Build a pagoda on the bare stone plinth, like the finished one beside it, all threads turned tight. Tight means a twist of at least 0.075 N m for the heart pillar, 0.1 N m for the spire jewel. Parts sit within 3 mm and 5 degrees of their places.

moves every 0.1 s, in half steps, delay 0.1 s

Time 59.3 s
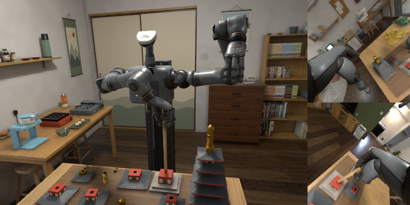C516 R507589467501600501600499500014t517532623i525561625m506561625r487540567e430553535 L572534450500600499534501594096t517513622i529394623m506393625r482393621e603548534

Rt500503500
Rt500501500
Rt501511496i499493497m500495497r500500499
Rt502517494i499490496m500493496r500500497
Rt501510497i499493498m500496498
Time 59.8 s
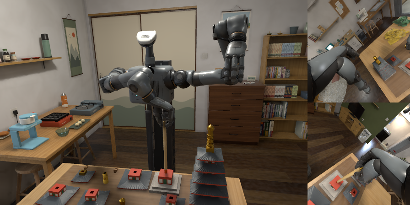C516 R507589467500600501600500507006t517535623i525559625m506556623r487540566e435553534 L572534450500600499534501594096t517513622i529394623m506393625r482393621e603548534

Rt501510497i499491498r500500497
Rt502513496i499490497m500497500r500500497
Rt502515495i499489496m500496499r500500497
Rt502513496i499490496m500498499r500500497
Rt502511496i499492497m500499499r500500497
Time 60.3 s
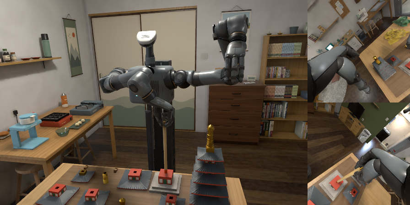C516 R507589467500600501600500507004t517535623i525558625m506553623r487540561e435553534 L572534450500600499534501594096t517513622i529394623m506393625r482393621e603548534

Rt501508498i500494498m500501500
R500500500500504502500t501507498r500501498
R500500502500510502500t501506498
R500500502500528500500r500501499e460500503
R500500502500552500500r500501499
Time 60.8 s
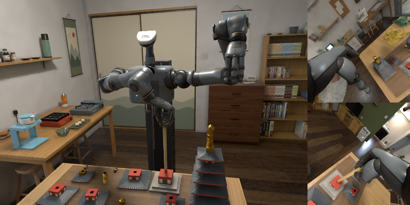C516 R507589467499600501600501501006t516535623i525559625m506555623r487541558e434553534 L572534450500600499534501594096t517513622i529394623m506393625r482393621e603548534

R500500502500574500500t502508498r500501499
R500500502500588500500t502510497i499493497m500499500r500501499
R502502502500594500500t503513496i499491497m500497499
R504502502500598500500t503514496e480496505
R504500500500600498500i499491497
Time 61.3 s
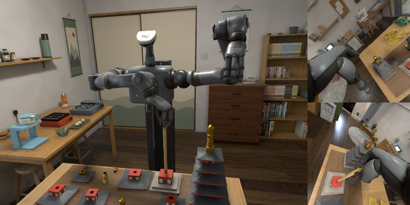C516 R507589467499600501574502433005t516536623i524558625m506555623r486542556e419550537 L572534450500600499534501594096t517513622i529394623m506393625r482393621e603548534

R504500500500604500500t503512496
R504502500500606500500t504510496i499493497m500498499
R504502498500610502500t504508497e570474490
R504500498500602502500t502506499i500496499m500499500
R504500498498580502500t500502500i500499500m500500501
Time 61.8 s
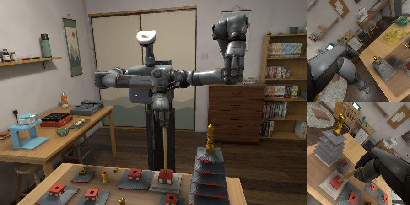C516 R507589467500600501486501401005t516535623i524558624m506555623r486542556e428547535 L572534450500600499534501594096t517513622i529394623m506393625r482393621e603548534

R502502498500552502500t499500500i500501500m500501500
Rt500499500i500502500m500502500
R500502500502498500500i500503500m500502499e502492500
R502500500502474500500t501499500i500503501m500503500
R500500502502450500500t501495499i501506500m500507500r500499502
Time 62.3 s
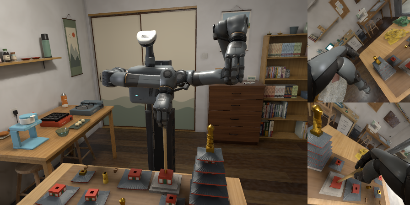C516 R508589467500600501461501408010t515532623i525560625m506558623r486542556e438545534 L572534450500600499534501594096t517513622i529394623m506393625r482393621e603548534

R498500502500422500500t502494500m500508501r500499505
R496500502500400498500t501496500r500500506
R496498502502390498500t501499501m500502501r500499506e430512512
R496498502502392498500r500499505
R498498500500398498500r500499504
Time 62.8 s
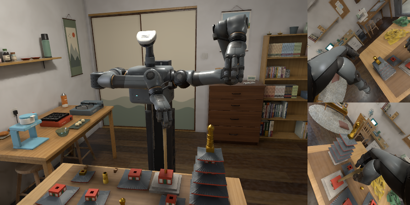C516 R507589468499600501532501405022t517527623i525565624m506566624r487541563e422547536 L572534450500600499534501594096t517513622i529394623m506393625r482393621e603548534

R498500498500402498500
R498500498500404498500
R498498498500404498500t500501500
R498498500500412500500t500506500i500496500m500495500
R500500500500426500500
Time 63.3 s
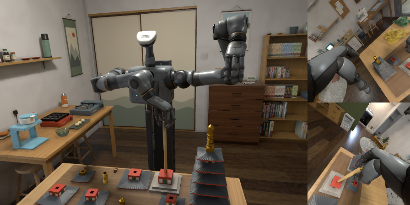C516 R506589467500600501597500475021t517528624i525565624m506565625r487540567e423553536 L572534450500600499534501594096t517513622i529394623m506393625r482393621e603548534

R502500500500450500500t500506500i500495500m500495500
R500500500500474500500i500495500m500496500
R498498500500490500500t500505498i500498499m500498499
Rt501514495i500495498m500495497r500500497
R500500500500504502500t501511496i500497498m500497498
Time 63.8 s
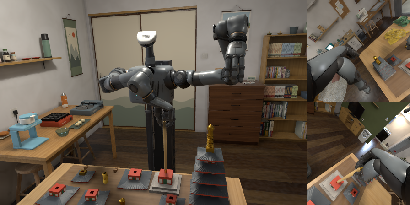C516 R507589467500600501600500507009t517534624i525560625m506558624r487540567e435553534 L572534450500600499534501594096t517513622i529394623m506393625r482393621e603548534

R502500502500510502500t502513496i500494498m500496498r500500497
R502498500500528500500t502515495i499492498m500495498r500500497
R502498500498550500500t503519493i499490497m500493497r500500497e440498504
R502500502498570500500t502517494i499491497m500495498r500500497
R500500502500586500500i499490497m500495498r500500497
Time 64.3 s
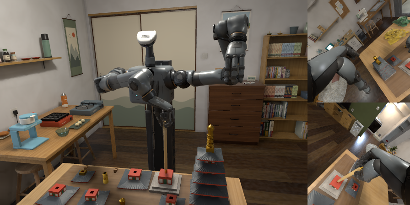C516 R507589467499600501598501480004t517537623i525559624m506555622r487541561e428553535 L572534450500600499534501594096t517513622i529394623m506393625r482393621e603548534

R502500502500592500500
R506500500500594500500t503517493i499490496r500501498e480496505
R506500500500596500500t502515495i499492497m500496499r500501498
R504500500500600500500t502513496i499494498m500497499
R504500498500606500500i499493498m500498499r500501499
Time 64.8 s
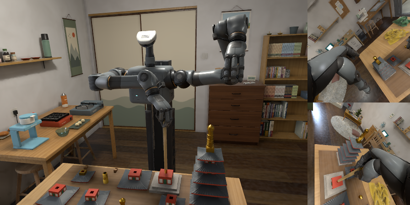C516 R507589468499600501548501412004t516537623i525559624m506555623r487541557e418550537 L572534450500600499534501594096t517513622i529394623m506393625r482393621e603548534

R504500498500610500500t503512496i499494498e570476488
R504500496500606502500t502508497i500496498m500499499
R504500496500584502500t501503499i500499499m500499500
R502502498500558502500t500499500i500501500m500501500r500499500e560490498
R498502498500530502500i500502500
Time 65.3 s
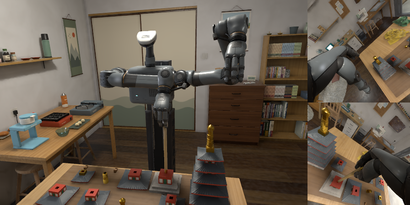C516 R508589467500600501468501405006t516535623i525559624m506556623r486542557e435546534 L572534450500600499534501594096t517513622i529394623m506393625r482393621e603547534

R498502498500506502500t500499500i500502500m500502500
R500500500502478500500t500499499i500503500m500503500
R500500500502454500500t501495500i501506501m500506501r500500502
R498500500502426500500t501494500i500504501m500507501r500499505
R496500502502404500500t501496500r500499505e420510509
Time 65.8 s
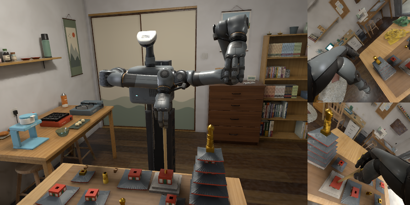C516 R508589467500600501479501402016t516531623i525565624m506562624r487541558e434545535 L572534450500600499534501594096t517513622i529394623m506393625r482393621e603548534

R496500504502392498500r500499506
R496500502502390498500r500500505
R496500500500396498500
R498498498500402498500r500500502
R498498498502406498500
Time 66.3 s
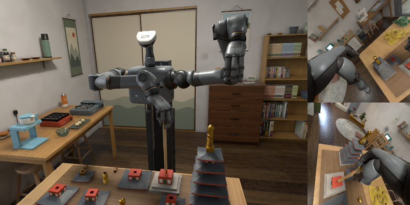C516 R507589467499600501569501428021t517528623i525565625m506565624r487540566e418550537 L572534450500600499534501594096t517513622i529394623m506393625r482393621e603548534

R500498498502404498500
R500500500500410498500t500503501i499494500m500496501
R500500500500424498500
R498500500500444500500t500504500i499494500m500495500
R500500502498468500500t500506500m500495500
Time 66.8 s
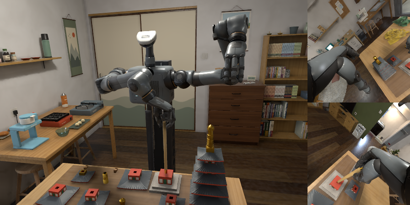C516 R507589467501600502600500498014t517530624i525560625m506562625r487540566e430554535 L572534450500600499534501594096t517513622i529394623m506393625r482393621e603548534

R500500502498486500500t500508498i500496498m500496498
R496498500t502517494i499491496m500492496r500500497
R498498500500500502500t502517493i499491496m500493496
Rt502515494i499490497r500500497
Rt502516494m500494497r500500497
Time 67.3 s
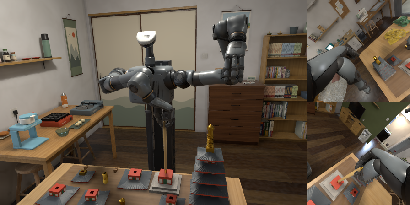C516 R507589467500600501600500508005t517536623i524558624m506556623r487540564e435553534 L572534450500600499534501594096t517513622i529394623m506393625r482393621e603548534

Rt502517493i499489496m500494497r500500497
Rt502513496i499492497m500496499r500500497
Rt501511496m500497499r500500497
Rt501511497i499493498
Rt501509497m500498499r500501498
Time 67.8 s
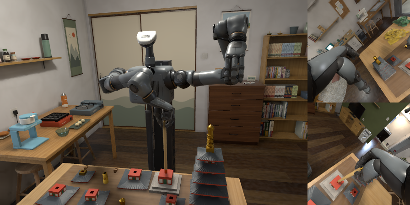C516 R507589467500600501600500508005t517536623i524557624m506556623r487540559e435553534 L572534450500600499534501594096t517513622i529394623m506393625r482393621e603548534

Ri500494498
Rt501508498m500499500r500501499
Rt501507498i500495498r500501499
Rr500501499
R498498500t501506498m500499499r500501499
hold
Ri500495499
Rt501507498i500494498
R500498500500502500500t501508498m500498499
R500498500500506500500e492492500
R498496500500514500500
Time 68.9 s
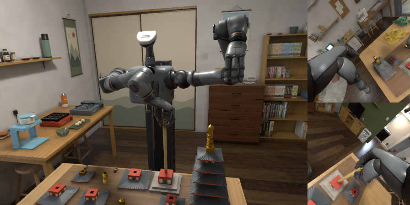C516 R507589467500600501600500507006t517535623i524558625m506556623r486542556e435553534 L572534450500600499534501594096t517513622i529394623m506393625r482393621e603548534

R500496498500534500500
R500498500500558500500t501509497i499493498
R500498502500576500500m500497499
R500498502500588500500t502510497i499492498
R502498502500594500500
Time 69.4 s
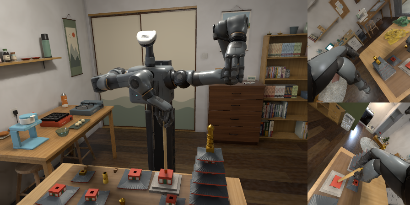C516 R507589467499600501595501467005t516535623i524558625m506556623r486542556e423552536 L572534450500600499534501594096t517513622i529394623m506393625r482393621e603548534

R502498500498598500500e486492504
R502498498498600500500t501507498i500495498m500498499
R502498500500606500500t501505499m500499500
R502498498500608500500t501504499i500496498r500500501
R502500498498608500500i500496499m500499500e572470491
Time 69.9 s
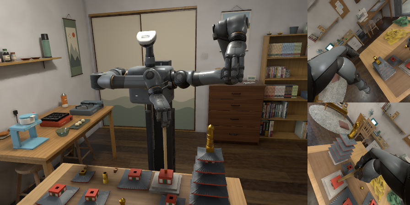C516 R507589467500600502522502402006t516535623i524557625m506557624r486542556e421548536 L572534450500600499534501594096t517513622i529394623m506393625r482393621e603547534

R502498498498598502500t501503500i500498500m500500499
R502498498500574502500t500501500i500501500m500501500r500500499
R500500500500546500500t500500499r500500499
Rt500499499i500502500m500501500
R498502500500492500500t500498500i500503500m500502500
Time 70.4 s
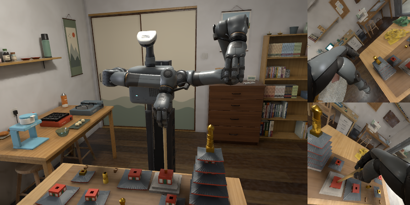C516 R508589467500600501456501410009t516533623i524558625m506558624r486542556e438545534 L572534450500600499534501594096t517513622i529394623m506393625r482393621e603547534

R500500502500468500500t500498500i500504500m500503500
R500500502502442500500t501495500i501507500m500506500r500499503
R498500502502412500500t501497500r500499505e422504507
R496500502502392498500m500504501r500500506
R496500502502386498500i500501500r500499506
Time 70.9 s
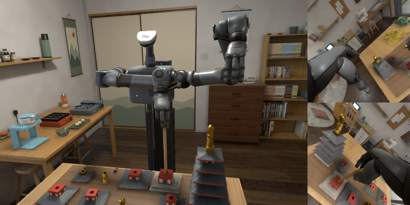C516 R508589467499600501507501400020t517528623i525565625m506564624r487541560e428545535 L572534450500600499534501594096t517513622i529394623m506393625r482393621e603548534

R496500500500390498500r500499505e454512510
R498498498500396498500
R500498498500400498500
R500498500502402498500r500500501
R498500498502402498500e556510488 Le500502500
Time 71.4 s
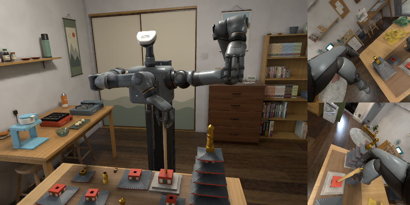C516 R507589467499600501582501443021t517528623i525566625m506565625r487541566e419550537 L572534450500600499534501594096t517513622i529394623m506393625r482393621e603547534

R500500498500410498500t500505500i499495500m500494500
R500498500500424498500
R500500502500446500500t500505500i499494500m500494500
R500500502500470500500t500504500i499494500m500494500
R498500500t500504500i499494500m500494500
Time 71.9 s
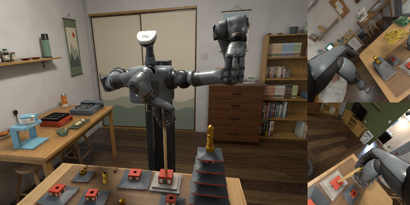C516 R507589467500600501599500515010t517533624i525560625m506559625r487540567e437551534 L572534450500600499534501594096t517513622i529394623m506393625r482393621e603548534

Rt500499500i500498500m500494500
Rt501508498i500495498m500497498
Rt503522492i499488495m500491494r500500497
Rt505534484i498481492m500485490
Rt504531485i499482492m500487492r500500497
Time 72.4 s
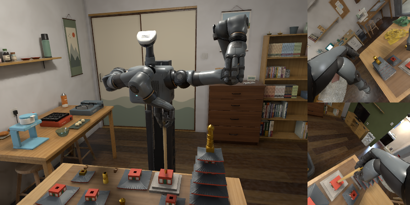C516 R507589467500600501598500517003t516536623i524558625m506553624r487541565e440550534 L572534450500600499534501594096t517513622i529394623m506393625r482393621e603548534

Rt504525489i499483493m500492496r500500497
Rm500494498r500500497
Rr500500497
Ri499482493m500494497r500500497
hold
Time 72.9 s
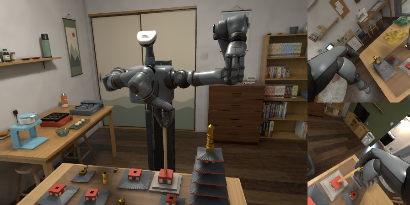C516 R507589467500600501599500517001t517537623i524558625m506550623r487541560e439550534 L572534450500600499534501594096t517513622i529394623m506393625r482393621e603548534

Rt502513496i499491497m500497499
Rt499500500i500499500m500500501r500500502
R502498502t500499500i500501500m500501500r500500502
Rt500499500i500501500m500502500
R500500502t500499499i500502499m500503499
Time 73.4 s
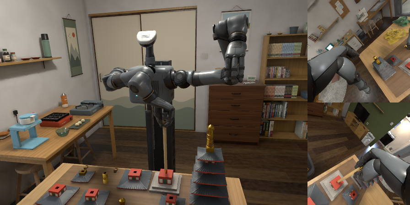C516 R507589467500600501599500517005t516534623i525560626m506551623r487541561e439550534 L572534450500600499534501594096t517513622i529394623m506393625r482393621e603548534

R500500502498498500500t500498499i500502499m500504500
R500500502498500500500t501506499i499493498m500500501r500500506
R500498502500504500500t502520494i499486496m500493498r500500504
Rt503522493i499486496m500491497r500501499
R500500502500498500500t504524490i499486495m500491495r500500497
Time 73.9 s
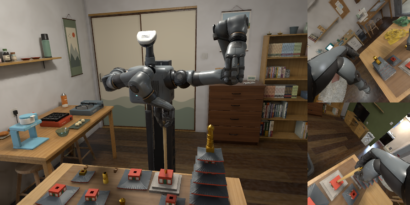C516 R507589467500600501599500516003t516536623i525559625m506551623r487541565e439550534 L572534450500600499534501594096t517513622i529394623m506393625r482393621e603548534

R500500502500496500500t504525490i499484494r500500497
Ri499483494m500493496r500500497
Rt504528487i498481492m500493496
Rt505531485i498478491m500492496r500501497
Rt506534482i498476489m500492495
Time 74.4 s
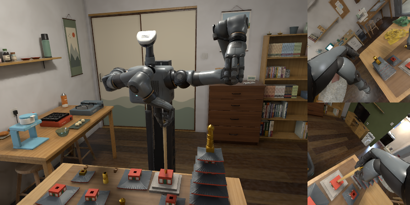C516 R506589467500600501598500517000t516538623i525559625m506547621r487541559e439550534 L572534450500600499534501594096t517513622i529394623m506393625r482393621e603548534

Rr500501498
Rm500493496
Rr500501499
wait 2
Rt503518493i499487496m500497498
R504500502t500501500i500499500m500499500
Rt500499500i500501500m500501500
Rt500499500i500501500m500502500
Rt500499499i500502499m500503500
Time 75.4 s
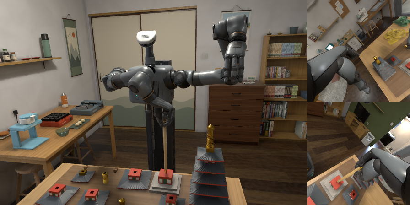C516 R507589467500600501598500517001t516536623i525560626m506547621r486543557e440550534 L572534450500600499534501594096t517513622i529394623m506393625r482393621e603548534

R502500504500498500500t501500501i500496499m500506504r500497510
R502500504500502500500t502514496i499489497m500500501r500497509
R502500504500506500500t504528489i499482494m500492497r500499504
R500500502500502500500t506537481i498479491m500485491r500500497
R500500502500496500500r500500497
